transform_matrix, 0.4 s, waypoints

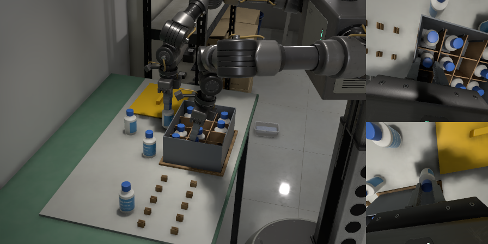R 606 -111 953, 0 0 -100, -29 -96 0, 26. L 518 118 971, 20 -7 -98, -30 -95 1, 33. Base. Camera 620 1438 1824, -4 -85 -52, -100 3 2
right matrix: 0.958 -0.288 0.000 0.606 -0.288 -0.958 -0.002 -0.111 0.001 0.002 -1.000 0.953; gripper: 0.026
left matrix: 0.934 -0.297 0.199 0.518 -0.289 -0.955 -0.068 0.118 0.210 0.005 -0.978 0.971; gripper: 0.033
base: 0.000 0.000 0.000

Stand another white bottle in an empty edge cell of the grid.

right matrix: 0.957 -0.289 0.002 0.604 -0.289 -0.957 -0.001 -0.109 0.003 0.001 -1.000 1.003; gripper: 0.017
left matrix: 0.934 -0.296 0.201 0.566 -0.289 -0.955 -0.067 0.172 0.212 0.005 -0.977 1.017; gripper: 0.060
